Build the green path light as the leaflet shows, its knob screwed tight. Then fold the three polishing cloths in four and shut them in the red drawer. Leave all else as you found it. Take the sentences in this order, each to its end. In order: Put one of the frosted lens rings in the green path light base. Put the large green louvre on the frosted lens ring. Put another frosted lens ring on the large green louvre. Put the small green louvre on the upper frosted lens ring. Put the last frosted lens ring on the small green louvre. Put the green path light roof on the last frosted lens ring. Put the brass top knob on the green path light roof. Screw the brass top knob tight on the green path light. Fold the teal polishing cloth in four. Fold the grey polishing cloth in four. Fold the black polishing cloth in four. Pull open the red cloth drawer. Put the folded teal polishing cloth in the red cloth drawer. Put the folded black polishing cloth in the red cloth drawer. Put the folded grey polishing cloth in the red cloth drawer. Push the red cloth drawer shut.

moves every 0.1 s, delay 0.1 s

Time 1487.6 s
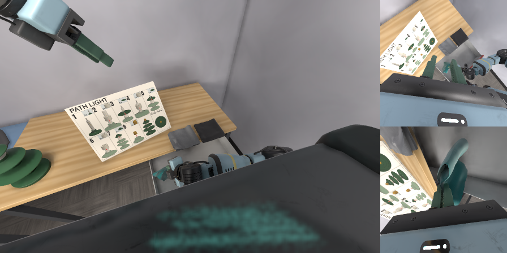C548 R470649311446572543530564429003e576604298 L447530327528582549587500450035e379528264 E483549

hold
hold
hold
hold
hold
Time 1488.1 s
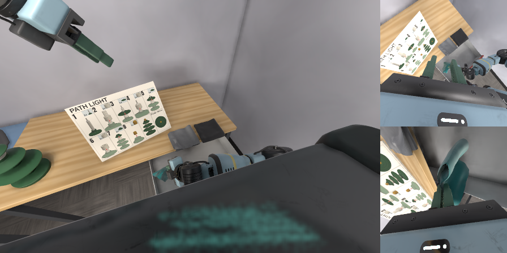C548 R470649311446572543530564429003e576604298 L447530327528582549587500450035e379528264 E483549

hold
hold
hold
hold
hold
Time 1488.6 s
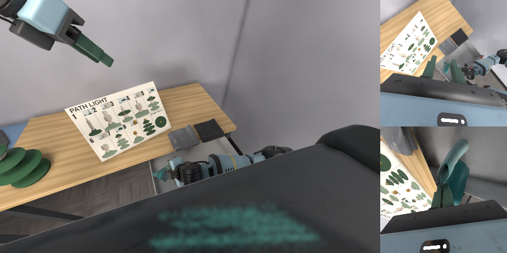C548 R470649311446572543530564429003e576604298 L447530327528582549587500450035e379528264 E483549

hold
hold
hold
hold
hold
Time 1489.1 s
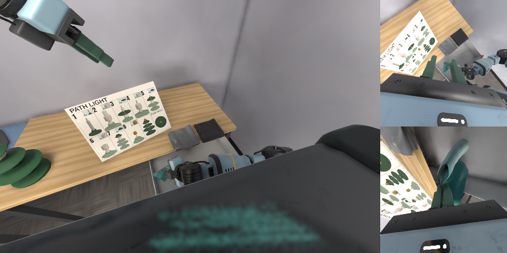C548 R470649311446572543530564429003e576604298 L447530327528582549587500450035e379528264 E483549

hold
R500501501495500497500
R500502503489500495500
R499502504487500494500
R499502503487501494500
R499501503487501494500
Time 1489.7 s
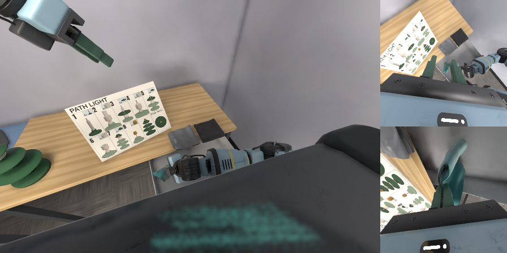C548 R470650312452582532534551421003e573601303 L447530327528582549587500450035e379528264 E483549

R499501502487500494500
R499501503487500494500e490488512
R499502503487500494500
R499501503487500494500
R499501502487500494500
